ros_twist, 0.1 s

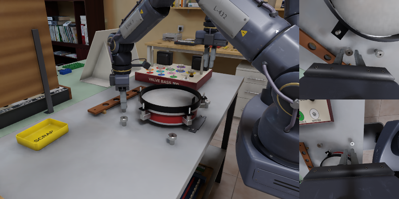R 339 -154 172, -1 0 -100, -100 0 1, 9. L 581 68 35, -1 0 -100, -58 82 0, 34. Base. Camera 142 644 369, 45 -79 -40, -87 -50 1

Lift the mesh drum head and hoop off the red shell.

right_twist: {linear: {x: 0.000, y: 0.000, z: 0.000}, angular: {x: 0.00, y: 0.00, z: 0.00}}
right_gripper: {position: 0.010}
left_twist: {linear: {x: 0.001, y: 0.000, z: 0.126}, angular: {x: 0.00, y: 0.00, z: -0.74}}
left_gripper: {position: 0.034}
cmd_vel: {linear: {x: 0.000, y: 0.000}, angular: {z: 0.00}}
